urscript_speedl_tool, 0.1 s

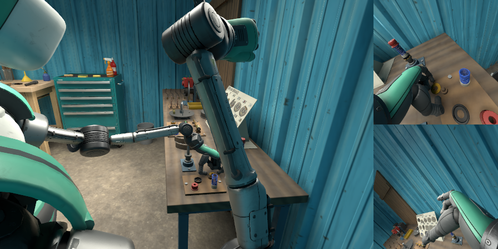R 89 -23 484, -8 17 98, 97 -21 11, 72, tips 15 -12 123, 15 106 124, 6 43 74, -10 40 66, -21 39 59. L 113 470 678, 4 97 -24, -98 -1 -19, 25, tips 16 -19 106, 16 -74 108, 6 -43 74, -10 -40 66, -22 -39 59. Camera 475, 1 35 94, 100 -2 0

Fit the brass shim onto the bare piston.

speedl(in_tool([0.000, 0.000, 0.000, 0.00, 0.00, 0.00]), a=5) # right
rq_move(65) # right
set_thumb([0.000, 0.000, 0.000]) # right
set_index([0.000, 0.000, 0.000]) # right
set_middle([0.000, 0.000, 0.000]) # right
set_ring([0.000, 0.000, 0.000]) # right
set_little([0.000, 0.000, 0.000]) # right
speedl(in_tool([-0.002, 0.001, 0.005, 0.00, 0.00, 0.00]), a=5) # left
rq_move(196) # left
set_thumb([-0.001, -0.015, -0.005]) # left
set_index([0.000, 0.000, 0.000]) # left
set_middle([0.000, 0.000, -0.016]) # left
set_ring([0.000, 0.000, -0.018]) # left
set_little([-0.001, -0.001, -0.015]) # left
